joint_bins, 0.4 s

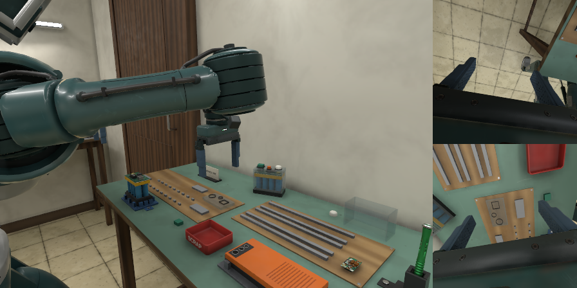R joints 100 37 -97 98 -83 88 -32, 476 -155 138, 1 -1 -100, -100 -3 -1, 110. L joints 83 94 -75 108 -87 98 -166, 339 491 153, 0 1 -100, 1 -100 -1, 96. Torso joints 344. Base. Camera 45 -679 347, 61 76 -21, 78 -63 -3

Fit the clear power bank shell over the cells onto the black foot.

130 141 123 113 121 125 42 255 128 128 128 128 128 128 128 222 128 128 128 128
